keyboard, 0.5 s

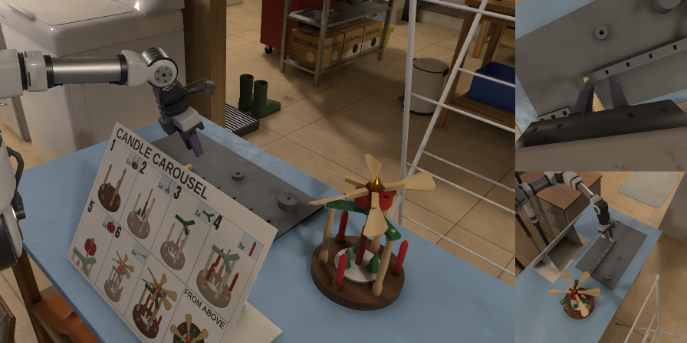R -123 557 921, 27 94 20, 61 0 -79, 28. Base. Camera 685, 3 56 83, 100 -5 0

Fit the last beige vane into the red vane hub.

> a29 f37 w21 i1 q7 l1
